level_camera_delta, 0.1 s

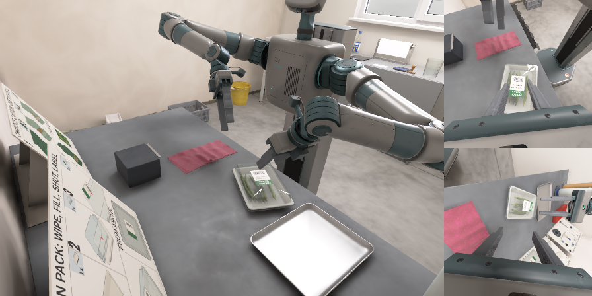R 35 404 844, 16 71 -69, 16 -70 -69, 80. L 161 448 683, -26 82 52, 90 0 44, 50. Base. Camera 567, 2 51 86, 100 -4 0

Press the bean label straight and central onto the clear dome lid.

R500500500 L519469462500500500535 B500500500
